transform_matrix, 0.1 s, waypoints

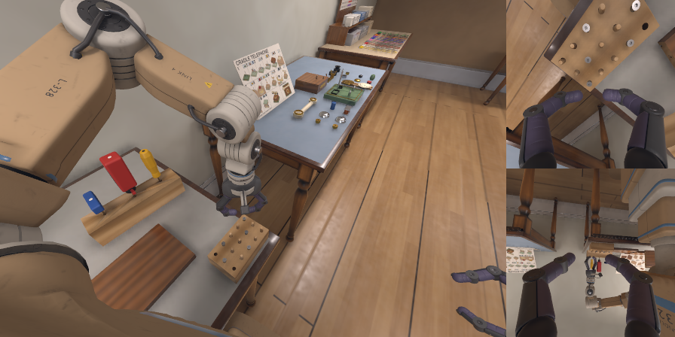R 371 -263 125, 0 85 -53, -100 0 0, 46, tips 0 -32 145, 0 31 146. L 357 207 82, -1 1 -100, -61 79 1, 27, tips 0 25 130, 0 -19 131. Base. Head 28 44. Camera 98 37 553, 63 34 -70, 47 -88 0
right matrix: -0.003 -1.000 0.000 0.371 -0.530 0.002 0.848 -0.263 -0.848 0.003 -0.530 0.125; gripper: 0.046; thumb: 0.000 -0.032 0.145; index: 0.000 0.031 0.146
left matrix: -0.792 -0.611 -0.006 0.357 -0.611 0.792 0.007 0.207 0.001 0.009 -1.000 0.082; gripper: 0.027; thumb: 0.000 0.025 0.130; index: 0.000 -0.019 0.131
base: 0.000 0.000 0.000
head: 0.488 0.767

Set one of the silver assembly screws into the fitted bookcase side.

right matrix: -0.007 -1.000 0.008 0.371 -0.527 0.010 0.850 -0.262 -0.850 0.002 -0.527 0.125; thumb: 0.000 -0.031 0.145
left matrix: -0.792 -0.610 -0.004 0.356 -0.610 0.792 0.006 0.207 -0.001 0.008 -1.000 0.082; gripper: 0.017; thumb: 0.000 0.018 0.127; index: 0.000 -0.012 0.127
base: 0.000 0.000 -0.001
